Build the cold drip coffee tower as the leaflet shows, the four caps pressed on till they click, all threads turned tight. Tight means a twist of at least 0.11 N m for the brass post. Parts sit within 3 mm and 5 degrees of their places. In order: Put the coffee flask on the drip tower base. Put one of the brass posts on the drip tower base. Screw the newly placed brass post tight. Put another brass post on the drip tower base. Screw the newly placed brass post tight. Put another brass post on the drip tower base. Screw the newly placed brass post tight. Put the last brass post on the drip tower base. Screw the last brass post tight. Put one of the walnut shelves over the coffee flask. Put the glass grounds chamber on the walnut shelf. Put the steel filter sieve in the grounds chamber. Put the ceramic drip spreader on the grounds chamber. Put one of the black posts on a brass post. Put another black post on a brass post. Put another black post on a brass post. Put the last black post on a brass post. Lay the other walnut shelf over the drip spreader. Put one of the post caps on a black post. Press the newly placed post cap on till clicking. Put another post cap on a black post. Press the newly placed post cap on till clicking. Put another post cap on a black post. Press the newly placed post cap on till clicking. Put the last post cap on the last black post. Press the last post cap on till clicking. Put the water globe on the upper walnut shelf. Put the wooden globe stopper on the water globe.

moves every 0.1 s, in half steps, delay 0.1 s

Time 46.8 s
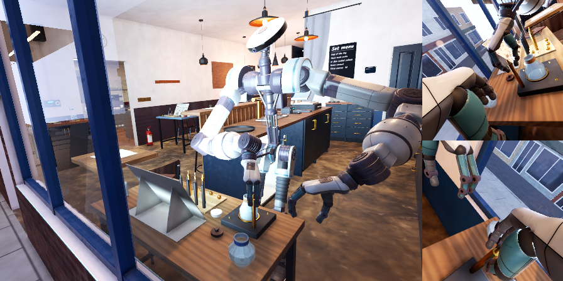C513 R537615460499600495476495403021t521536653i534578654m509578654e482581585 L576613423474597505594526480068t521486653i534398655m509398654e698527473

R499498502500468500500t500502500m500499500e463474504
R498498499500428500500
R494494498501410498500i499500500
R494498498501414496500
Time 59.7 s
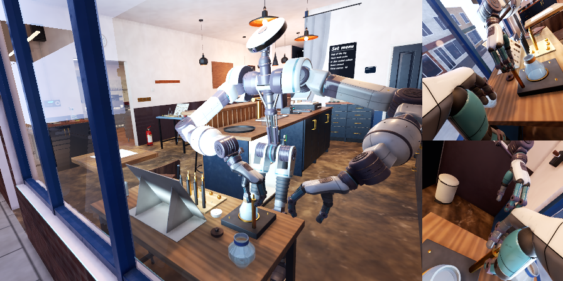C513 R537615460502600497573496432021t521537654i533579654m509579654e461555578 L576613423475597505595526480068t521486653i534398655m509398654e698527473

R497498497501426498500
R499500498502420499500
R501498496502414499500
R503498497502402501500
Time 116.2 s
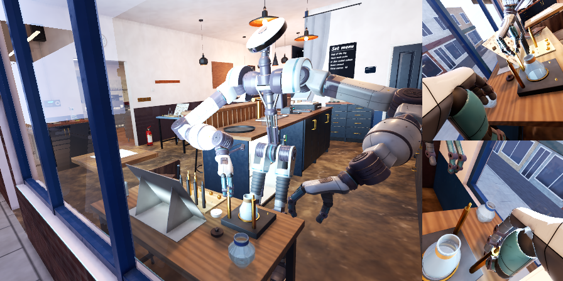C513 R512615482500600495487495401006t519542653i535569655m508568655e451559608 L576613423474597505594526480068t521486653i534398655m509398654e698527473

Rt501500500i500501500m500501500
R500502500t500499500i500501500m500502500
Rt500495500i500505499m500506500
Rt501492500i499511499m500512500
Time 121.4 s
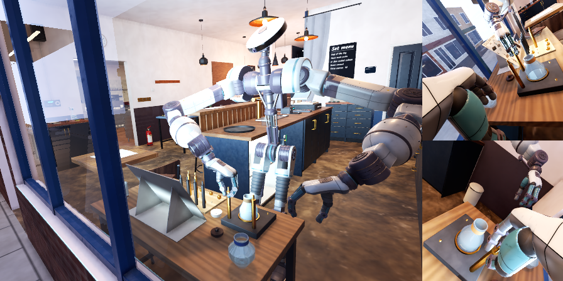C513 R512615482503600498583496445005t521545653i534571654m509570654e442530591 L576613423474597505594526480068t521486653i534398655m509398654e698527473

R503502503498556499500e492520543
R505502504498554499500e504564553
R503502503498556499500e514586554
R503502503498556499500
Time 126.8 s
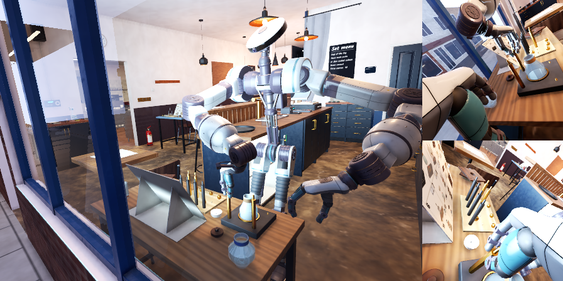C513 R512615482499600505475495597007t521543653i534571654m509569654e475521543 L576613423475597505594526480068t521486653i534398655m509398654e698527473

R498502501498568499500e484524520
R495504503498602499500i498493498m500495498
R495504503501614498500t502514496i498492498m500495498e453538556
R495504503501618498500t502516495m500494497
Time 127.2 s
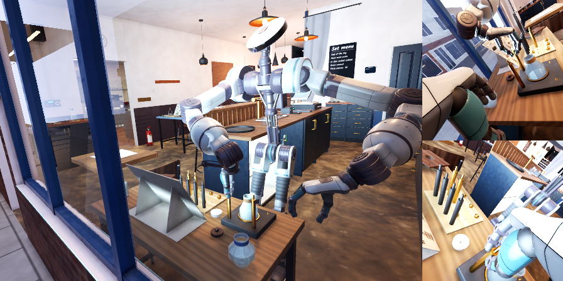C513 R512615481501600504540496592005t521543653i534570654m509568654e469528550 L576613423474597505594526480068t521486653i534398655m509398654e698527473

R497504503499618498500t503518494i498491497e428532588
R496504505499616498500
R496504505497616497500e422524615
R498504506497614497500
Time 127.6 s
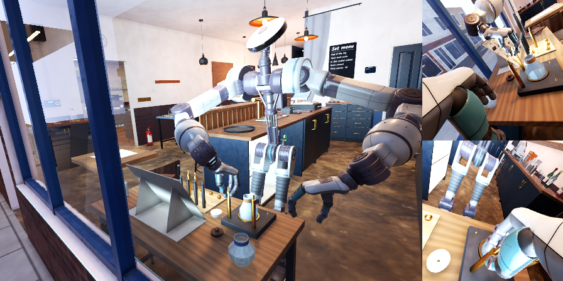C513 R512615481503600503592497538005t521543652i534570654m509568654e458532564 L576613423474597505594526480068t521486653i534398655m509398654e698527473

R498502506497606497500e435508613
R498502506497596497500
R501502504497580497500e457478571
R501502504497564497500e466464547
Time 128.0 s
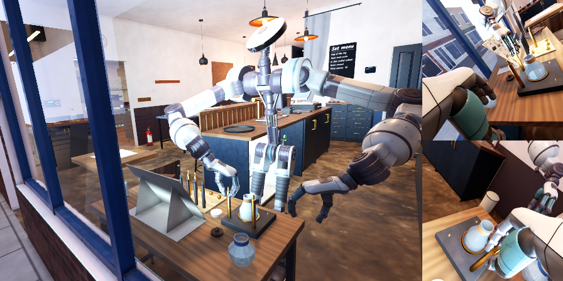C513 R512615482503600500593497464005t521544652i534570654m509568654e445533586 L576613423474597505594526480068t521486653i534398655m509398654e698527473

R501502502496556499500
R503502503498554499500e483484533
R503502505498554499500e492522543
R503502503498554499500e503564555
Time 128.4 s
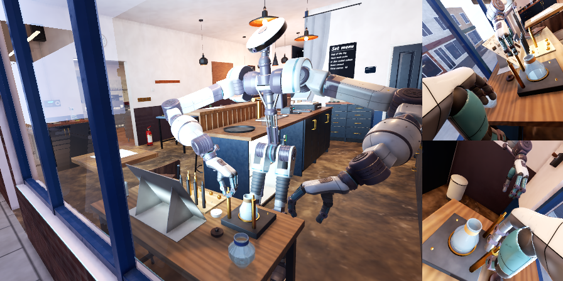C513 R512615482503600498569497428005t521544652i534570654m509568654e440527594 L576612423474597505594526480068t521486653i534398655m509398654e698527473

R503502503498556499500e514582554
R503502503498556501500
R503504503498560501500
R504504501498570501500
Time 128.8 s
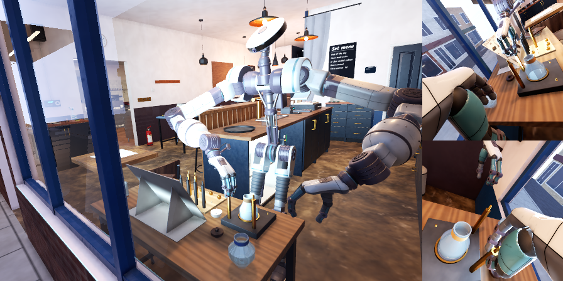C513 R512615482502600497534496406005t521544652i534570654m509568654e442541604 L576612423474597505594526480068t521486653i534398655m509398654e698527473

R504502501498576501500t503516495
R504502501498558501500t501508498i499496499m500497499
R502502499499526504500t500499500i499500500m500499500
Ri500501500m500501500
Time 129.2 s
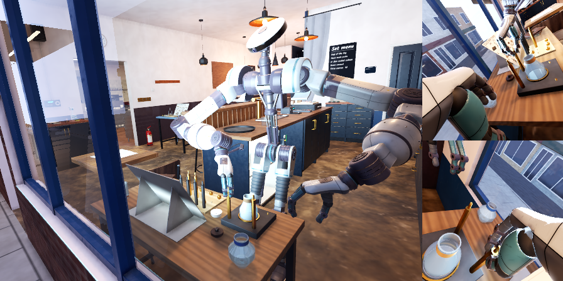C513 R512615482501600495488495401005t520543653i534571655m509568654e449557608 L576613423474597505594526480068t521486653i534398655m509398654e698527473

R502502501499500502500
Rt500500499i500501500m500502500
Rt500499500i500501500m500503500
Rt500495500i500506499m500507500
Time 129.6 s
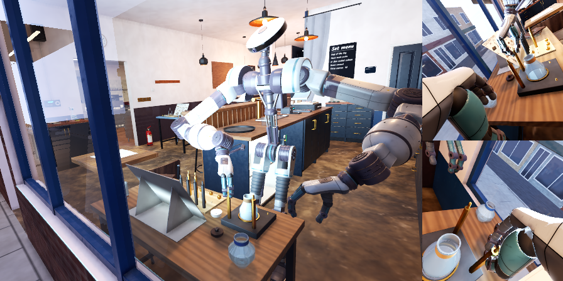C513 R512615482500600495488495401009t520541652i534573655m509570654e450558608 L576613423475597505594526480068t521486653i534398655m509398654e698527473

Rt501494500i499507499m500511500
Rt501496501m500511501
Rt501499501i500502501m500504501
R500500500500478500500m500499501
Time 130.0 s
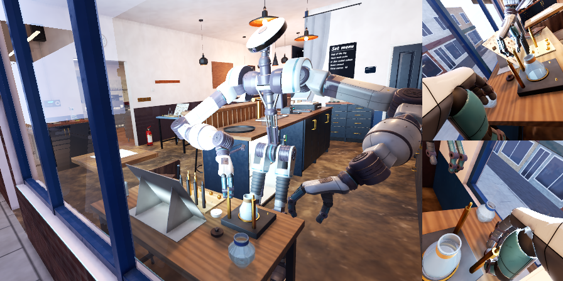C513 R512616482500600495488495401023t521536653i533579654m509581654e450558607 L576613423474597505594526480068t521486653i534398655m509398654e698527473

R500498500502446501500e463440498
R496496499502426501500
R496496499501428498500
R496498499501436496500
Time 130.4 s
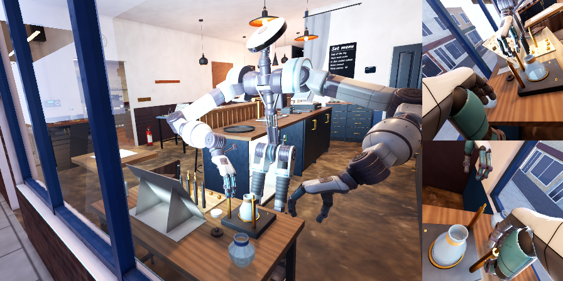C513 R512615482500600496528496404021t521537653i534579655m509579655e444547606 L576612423474597505594526480068t521486653i534398655m509398654e698527473

R498498499501442496500
R499496498501444498500
R499500498501444498500
R499500498501442498500
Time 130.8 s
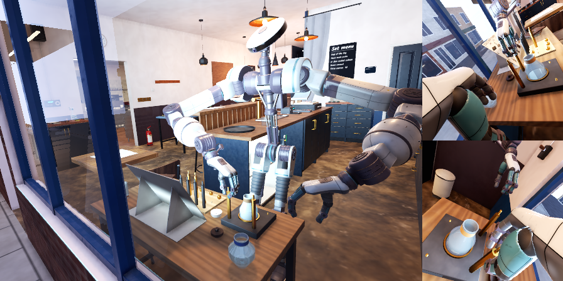C513 R512615482502600496570496429021t521537653i534579655m509579655e440533598 L576613423475597505595526480068t521486653i534398655m509398654e698527473

R499500498502440499500
R501498498502440499500e525524463
R501500498502432499500
R501502498502416501500
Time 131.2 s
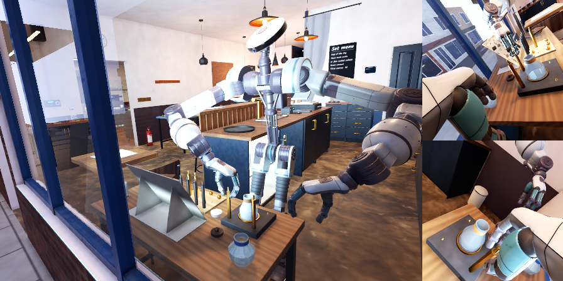C513 R512615482504600498592495461021t521537653i534579655m509579655e443536593 L576612423475597505595526480068t521486653i534398655m509398654e698527473

R503500497502404501500e548498401
R504498495502392501500
R504498495504386501500e571478379
R505500497503384503500
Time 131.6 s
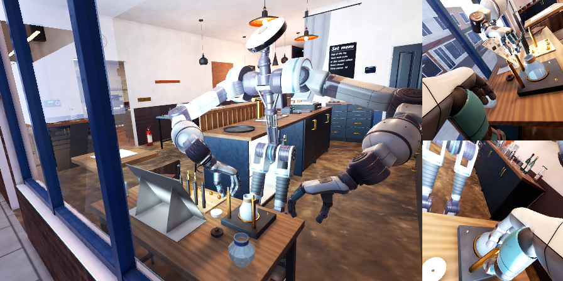C513 R512615482505600500594495534021t521537653i534579655m509579655e453537575 L576613423475597505595526480068t521486653i534398655m509398654e698527473

R505498497503382505500e576466392
R504500499503382505500
R502496499503382505500e563460424
R504498499503382505500
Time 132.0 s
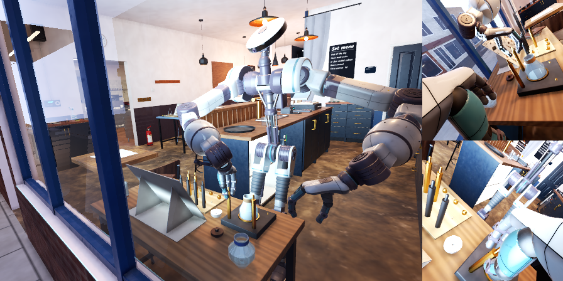C513 R512615482503600503534496594021t521537653i534579655m509579655e467531553 L576613422475597505595526480068t521486653i534398655m509398654e698527473

R504498499501398504500t500503500i500496500m500497500e535458456
R504500501501442502500t500506500i500494500m500494500
R500498500501480502500i500494500
Rt500505500i500493500m500494500
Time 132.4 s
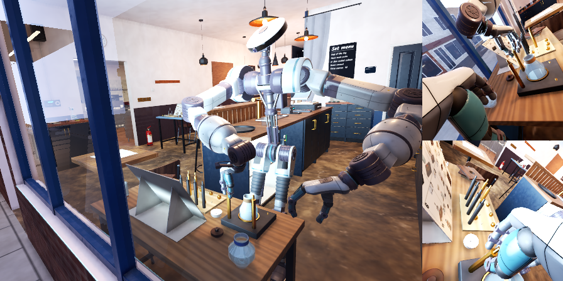C513 R512615482500600504476496597013t521541654i534575655m509575655e474524544 L577613423474597505594526480068t521486653i534398655m509398654e698527473

Rt500500499i500494500m500494500
R500500500m500494499
Rt500503499i499497499m500499499
Rt501511498i498494498m500497498
Rt502518496i498492497m500495497
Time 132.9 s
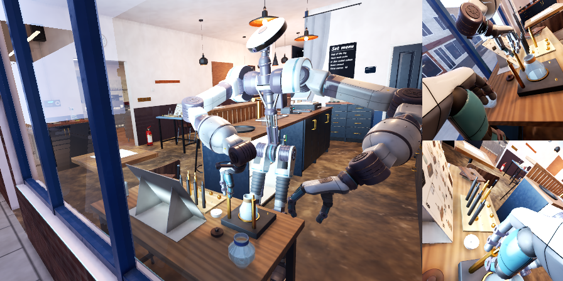C513 R512615482499600505475495597008t521540653i534570656m509569655e475523544 L576613423475597505594526480068t521486653i534398655m509398654e698527473

Rt502521494i498489496m500492496
R500500500500514500500
R499502502500558500500i497488496m499491496
R498504501500598500500e474538534
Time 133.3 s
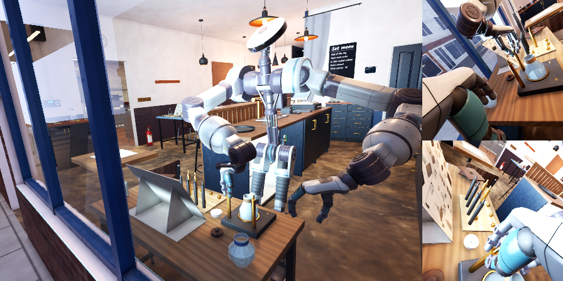C513 R512615481499600504485495599005t521544653i535570655m509569654e474526546 L576613422474597505594526480068t521486653i534398655m509398654e698527473

R496506501500614500500
R497506503501616498500e444536567
R497504503499616498500
R497504503499618498500e426532602
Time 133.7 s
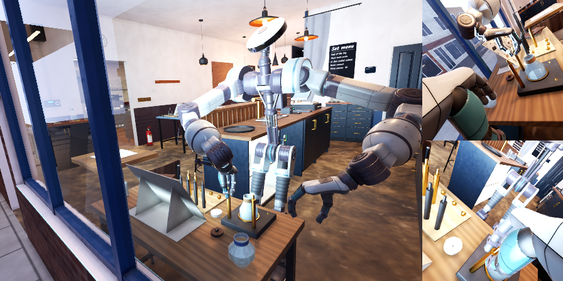C513 R512615481501600504555496583005t520543653i534569655m509568654e467532554 L576613423475597505594526480068t521486653i534398655m509398654e698527473

R496504505499618498500
R496504505497614497500e429524621
R498504506497606497500
R499504504497600497500t504520493e446504605
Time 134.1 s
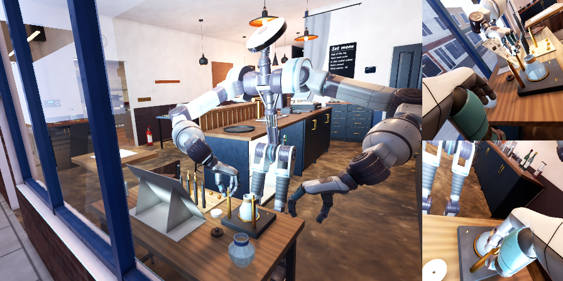C513 R512615482503600502599497511005t520544653i534569655m509568654e452537576 L576613423474597505594526480068t521486653i534398655m509398654e698527473

R499504504497586497500e454486583
R499504504497570497500e465474559
R501504504496560499500
R501504504496558499500e482496543
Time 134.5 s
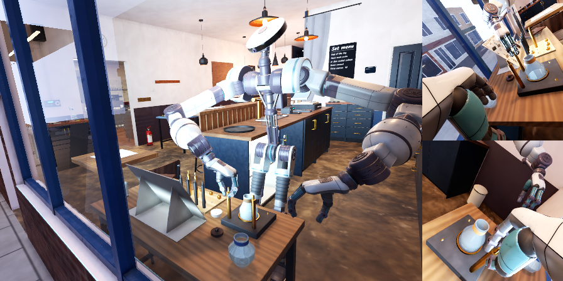C513 R512615482504600499586497448004t520544653i534570656m509568654e443534593 L576612423474597505594526480068t521486653i534398655m509398654e698527473

R503504503498560499500e496538551
R503504503498560499500e514580560
R503504503498560501500e522586554
R503504503498562501500
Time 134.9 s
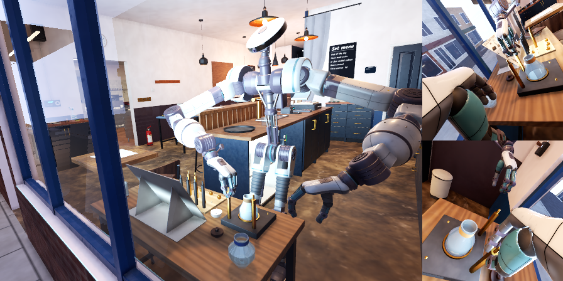C513 R512615482503600497550496414004t520544653i534569655m509568654e443545605 L576613423474597505594526480068t521486653i534398655m509398654e698527473

R503504503498570501500
R504504501498578501500
R502504501499570502500
R502502501499540504500
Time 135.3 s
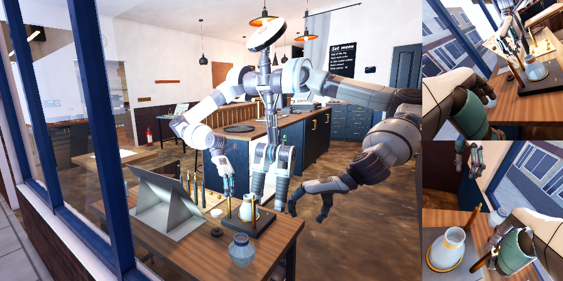C513 R512615482502600496506496400004t520544653i534569655m509568654e449557609 L576613423474597505594526480068t521486653i534398655m509398654e698527473

R502502501499514504500
hold
hold
Rt503513496i498492497m500495498
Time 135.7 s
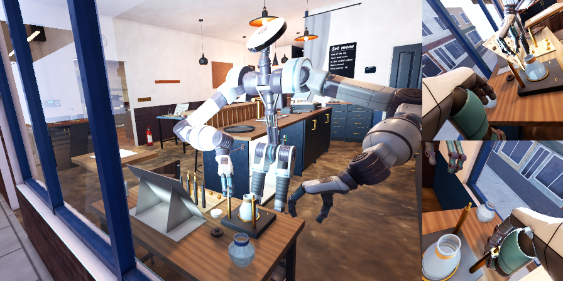C513 R512615482500600495487495401004t520544653i534570656m509568654e453563609 L576612423474597505594526480068t521486653i534398655m509398654e698527473

Rt501503499i500498499m500499499
Rt500499500i500501500m500501500
hold
Rt500499500i499501500m500501500
Rt500499500m500501500
Rt500496500i499503500m500504500
Rt501493500i500509499m500509500
Rt501495500i500510499m500511500
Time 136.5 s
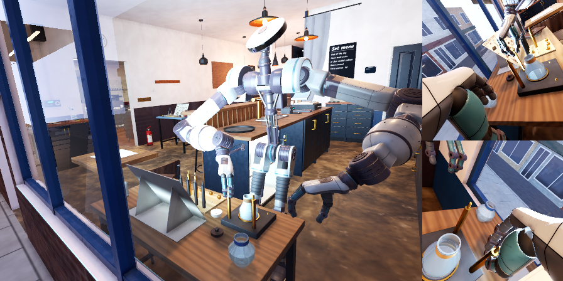C513 R512615482500600495488495401013t520540653i534574656m509572654e453563609 L576613423475597505594526480068t521486653i534398655m509398654e698527473

Rt501498500i500505499m500506500
Rt500501500i500500499m500501500
Ri500498500
R500500500500490500500t500501500i500498500
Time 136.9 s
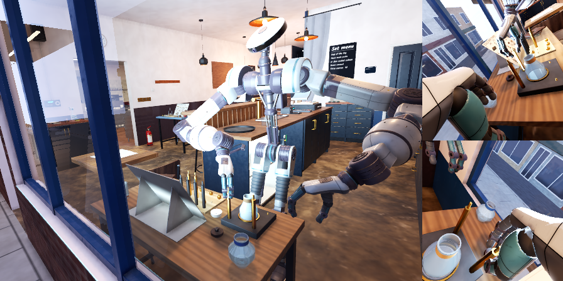C513 R512615482500600495488495401023t521536653i534580654m509580654e453563609 L576612423474597505594526480068t521486653i534398655m509398654e698527473

R500500500500460500500
R498498499500432500500e454426495
R496496499500424500500
R494496498501430498500
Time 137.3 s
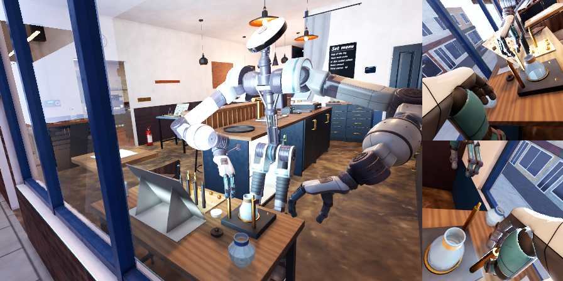C513 R512615482500600495522496403021t521537653i534579654m509579654e446550608 L576612423474597505594526480068t521486653i534398655m509398654e698527473

R496500499501436496500
R499498498501438496500
R499498498501438498500e493452457
R496498499502438499500
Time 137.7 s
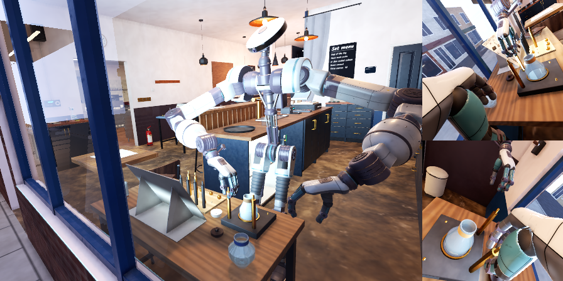C513 R512615482502600496565495425021t521537653i534579654m509579654e442538600 L576613423475597505595526480068t521486653i534398655m509398654e698527473

R499498498502440499500
R502502499502438499500e516498450
R501500498502428499500
R499498498502414501500e538498417
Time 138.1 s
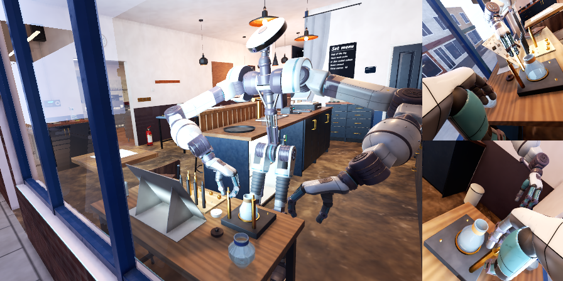C513 R512615482504600497590496456021t521537653i534579654m509579654e444537593 L576613423475597505595526480068t521486653i534398655m509398654e698527473

R503500497502402501500
R504500495502392501500e564486383
R505502497504384501500
R503498497503382503500e577472380
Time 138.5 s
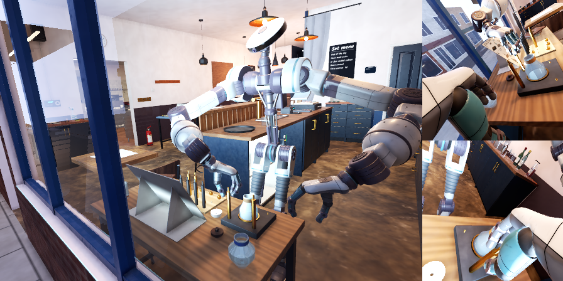C513 R512615482505600499597495526021t521537653i534579654m509579654e453536574 L576613423475597505595526480068t521486653i534398655m509398654e698527473

R505498497503382503500
R505498497503382505500e571464408
R504498499503384505500
R502498499501384504500e548456441
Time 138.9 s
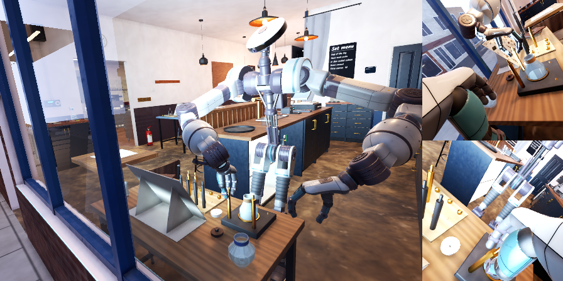C513 R512615482504600503541496591021t521537653i534579654m509579654e468531552 L576613422475597505595526480068t521486653i534398655m509398654e698527473

R504500501501400504500t500503500i500498500m500498500
R502498501501444504500t500505500i500496500m500496500
Ri500496500m500496500
R500500500t500505500i500495500m500496500
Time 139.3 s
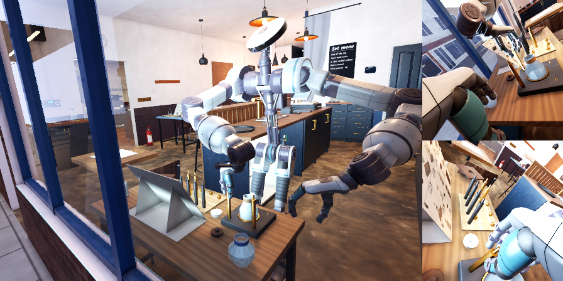C513 R512615482500600504476496597017t521540653i534577654m509577654e474524544 L577613423474597505594526480068t521486653i534398655m509398654e698527473

Rt500499500i500495500m500496500
Ri500495500m500496500
Ri500495500m500496500
Ri499500500m500496500
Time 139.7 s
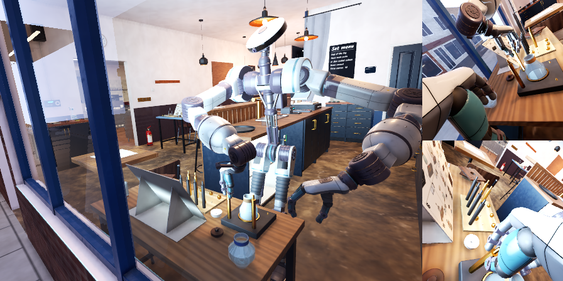C513 R512615482499600504476496597011t521540653i534571655m509572654e474524544 L576613423475597505594526480068t521486653i534398655m509398654e698527473

Rm500496501
Rm500495500
Rt501510497i499494498m500497498
Rt502518495i499489497m500494496
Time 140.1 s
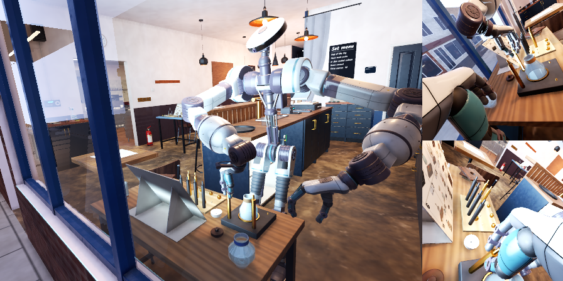C513 R512615482499600504476495597010t521539653i533572655m509569655e474524544 L576613423475597505594526480068t521486653i534398655m509398654e698527473

Rt503526491i498486495m499490493
Rt502521493i498488496m499491495
R500500500500518500500
R498502499500562500500i497488496e489522518
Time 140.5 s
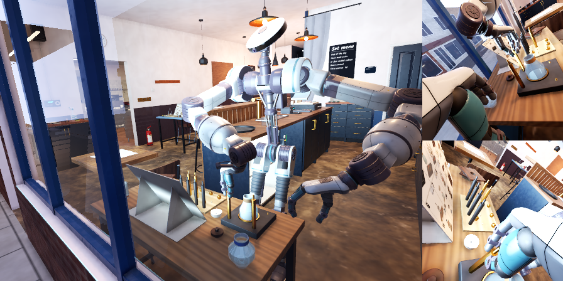C513 R512615482499600504476495597005t521543653i534570655m509567653e474524544 L576613423475597505594526480068t521486653i534398655m509398654e698527473

R496504501500600500500i497487495m500493497
R496504501501614498500t503523492i497486495m500493497e458540553
R495504503499616498500t504526491i497484494m499491496
R495504503499618498500t504528489i496483493m499490495e432534587
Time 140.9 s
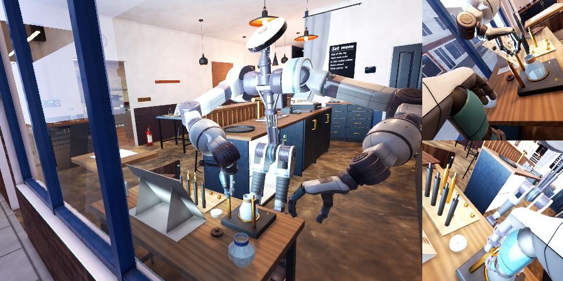C513 R512615481501600504538496592004t521543653i534569655m509566653e470530550 L576613423474597505594526480068t521486653i534398655m509398654e698527473

R495504505499618498500
R496504505499616498500t505528489e424528616
R496504505497614497500
R496504505497606497500e437512615
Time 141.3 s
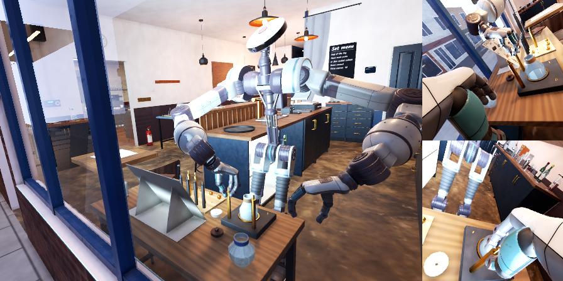C513 R512615481503600502598497519003t520544653i535569655m508566653e452537577 L576613423474597505594526480068t521486653i534398655m509398654e698527473

R498504506497598497500
R501504504497584497500e455482579
R501504504497568497500
R501504504498560499500e472472542
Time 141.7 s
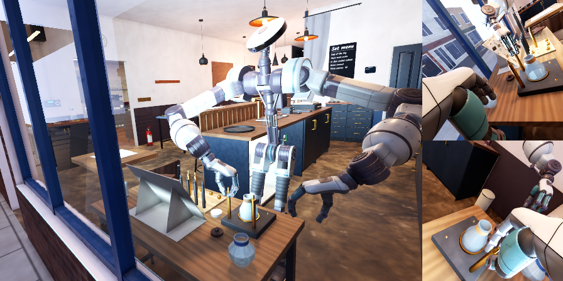C513 R512615482503600499591496458003t520544653i535569655m508566653e444535591 L576613423474597505594526480068t521486653i534398655m509398654e698527473

R501504504498560499500t506528489i496483493m499491496e482494541
R503504505498558499500e498540553
R503504505498558499500e514580560
R503504503498560499500e523584552
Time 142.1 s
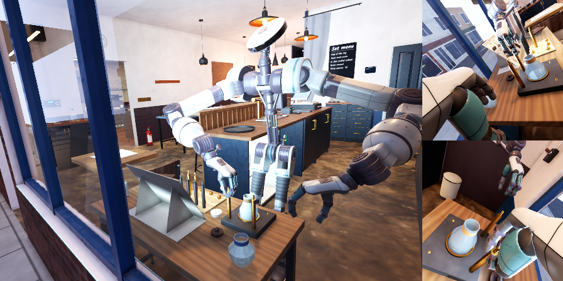C513 R512615482503600497563496423002t520544652i535568655m508566653e441535600 L576613422474597505594526480068t521486653i534398655m509398654e698527473

R503504503498562501500
R503504503499568504500t505528489i495486494m500490494
R504504501499576502500
R504502501498572501500t505525491i496487495m500490495
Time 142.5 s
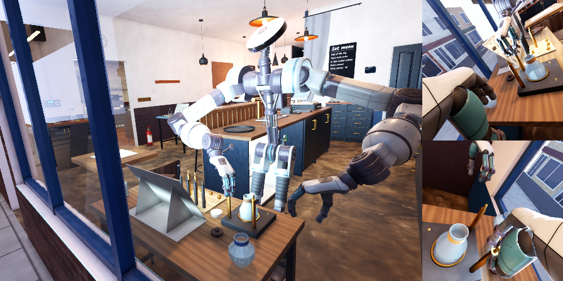C513 R512615482502600496521496402002t519544652i535568655m508566653e446552608 L576612423474597505594526480068t521486653i534398655m509398654e698527473

R502502501497542503500t504516495i497493497m500497498
Rt502502499i499504499m500507500
Rt502493501i500509500m501512501
Rt502492501i500509500m501513502
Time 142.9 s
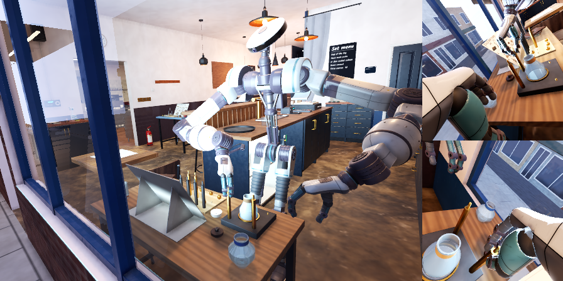C513 R512615483500600495488495401006t520544652i535572654m508569653e453562609 L576612423474597505594526480068t521486653i534398655m509398654e698527473

Rt502492501i499508500m501510502
Rt500497501i499503500m500503501
Ri499500500m500499500
R501500502500490500500t500501500
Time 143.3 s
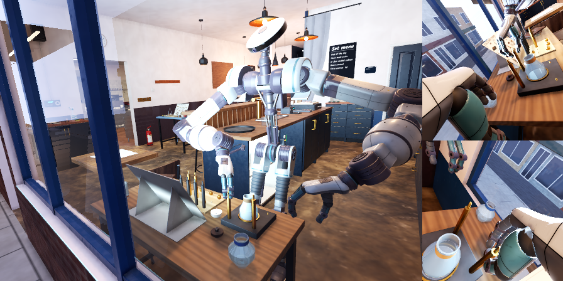C513 R512616482499600495488495401024t522536653i534580654m509581655e453562609 L576613422474597505594526480068t521486653i534398655m509398654e698527473

R500498500500460500500
R498498499502432501500
R496496499501424498500e451412482
R496498499501430498500
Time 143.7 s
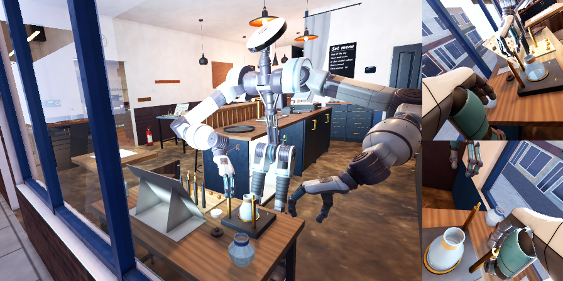C513 R512615482500600496516496401021t522537653i533579655m509579655e448555609 L576612423474597505594526480068t521486653i534398655m509398654e698527473

R496498499501436498500
R499498498501438496500
R499498498501440496500e493454457
R499498498501440498500
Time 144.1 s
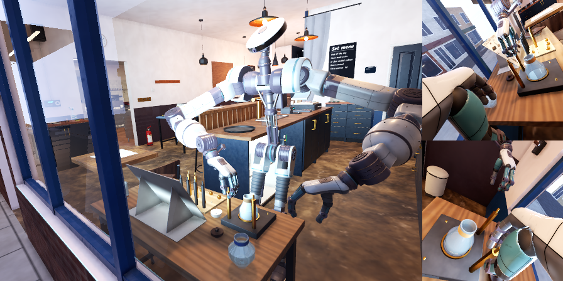C513 R512615482502600496565496424021t522537653i533579655m509579655e441537600 L576613423475597505595526480068t521486653i534398655m509398654e698527473

R499498498502438499500e513488454
R501500498502436499500e518494449
R499498496502428499500
R501502498502414501500
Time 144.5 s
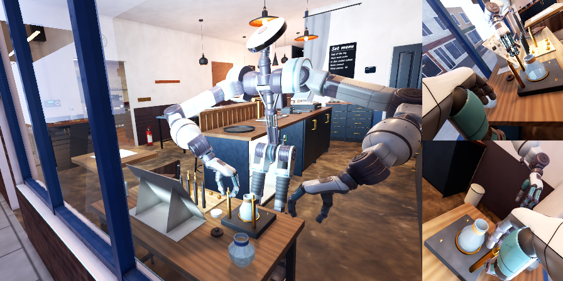C513 R512615482504600497590495456021t522537653i533579655m509579655e443536593 L576612423475597505595526480068t521486653i534398655m509398654e698527473

R503500497502402501500e551498400
R503500497502392501500
R504498495504384501500e574478377
R505500497503382503500
